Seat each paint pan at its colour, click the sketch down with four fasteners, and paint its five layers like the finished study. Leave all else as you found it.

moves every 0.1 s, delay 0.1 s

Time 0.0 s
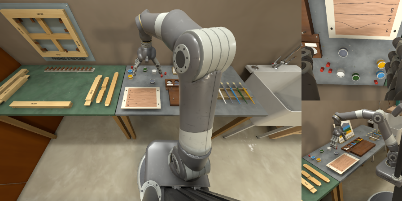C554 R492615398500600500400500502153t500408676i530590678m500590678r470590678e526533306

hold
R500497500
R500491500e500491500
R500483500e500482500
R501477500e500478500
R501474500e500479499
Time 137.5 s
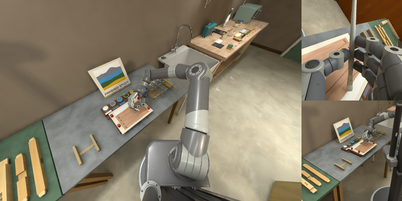C554 R467661352459538417424436509005t500485675i530513677m500513678r470514678e558585352

R463500462
R463499462
R466499465
R480500479
hold
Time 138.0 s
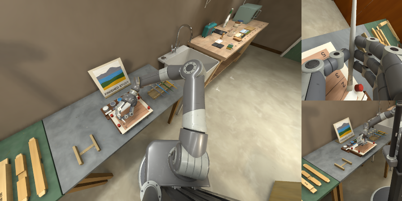C554 R446661330459538417423436509005t500485675i530513677m500513678r470514678e550582352

hold
R500500500t500537478m500476488r500473486
R499501499
R500506500
R501510501
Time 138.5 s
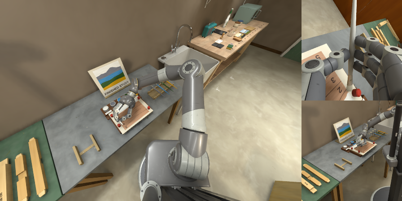C554 R444661328458538417424436509005t500485675i530513677m500513677r470513678e549582352

R507508506
R513503513
R518502519
R520502523500501499500
R524501522
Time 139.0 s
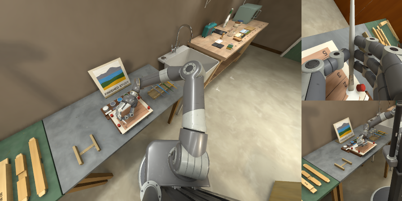C554 R448664332458537417424435509005t500485675i530512677m500513677r470515678e552584353

R526501521
R524501522
R521501525
R520501531
R519501534
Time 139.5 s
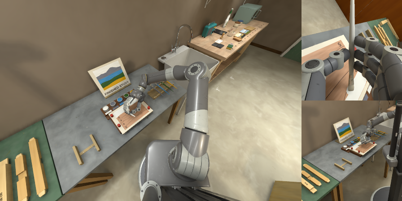C554 R459664343458538418425435509005t500485675i530512677m500513677r470515678e558586352

R519501530
R521501523
R527501518
R533501515
R534501514
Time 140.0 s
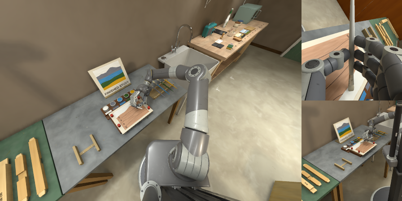C554 R472664358458538418425435509005t500485675i530512677m500513677r470515678e561590353

R532501515
R526501515
R518499514
R509495507
R501488501
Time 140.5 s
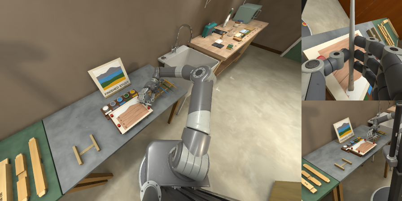C554 R486664366457538418425435509005t500485675i530512677m500513677r470514678e566591352

R498479500
R499475504502499499500
R505486514512496497500
R510499524522493495500
R512507531527491494500
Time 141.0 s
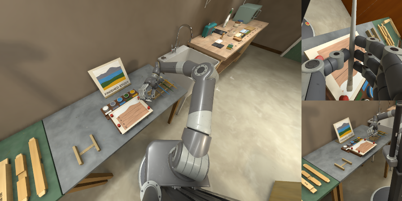C554 R488656369461545420423437502005t500485675i530513677m500513677r470513678e565584349

R513511534528491494500
R514512535528491494500
R516513535529491494500
R516513534529491493500
R515514533529491493500t500536479r500473486
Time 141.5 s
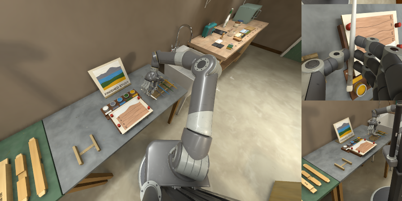C554 R495662388479583449420455460005t500485675i530513677m500513677r470513678e560571345

R513516530529491494500
R512517526527492495500
R509520519519495497500
R506523513511497498500
R504523508
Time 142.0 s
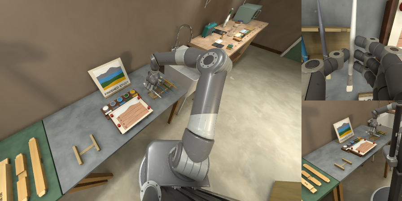C554 R502670404493599489425487435005t500485675i530513677m500513677r470513677e561562338

R501518503
R500510500
hold
R501500500
hold
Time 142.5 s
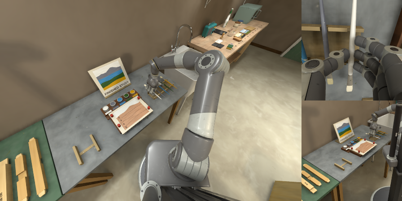C554 R503679406494600495426492434005t500485675i530513677m500513677r470513677e561565340

R500501500
R500507500
R500513500e503508505
R500514500
R500511500t500528486i500484494m500481492r500479490
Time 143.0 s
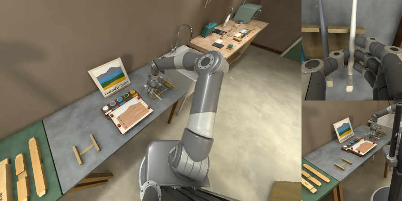C554 R504682407494600495426492434005t500485675i530513677m500513677r470513677e561567341

R500506500t500510496i500495498m500493497r500493497
Rt500499500i500501500m500501500r500501500
Rt500498500i500502500m500502500r500502500
Rt500497500i500503500m500503500r500503500
Rt500497500i500504500m500504500r500504500
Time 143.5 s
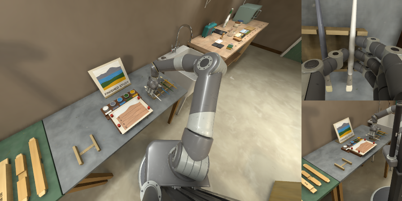C554 R503686407494600495426492434010t500482675i530515678m500515678r470515678e561568342

Rt500495500i500507500m500506500r500506500
hold
Ri500504500m500503500
hold
R500498500
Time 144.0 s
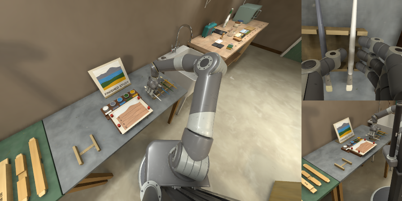C554 R503685407494600495426492434021t500477676i530521678m500521678r470521678e561568342

R500491500
R503484502
R515483512
R526487522
R525493522
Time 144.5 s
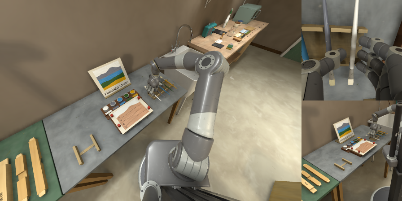C554 R505681408494600495426492433022t500477676i530522678m500521678r470522678e562566341

R517498515
R507500507
hold
R501500500
hold
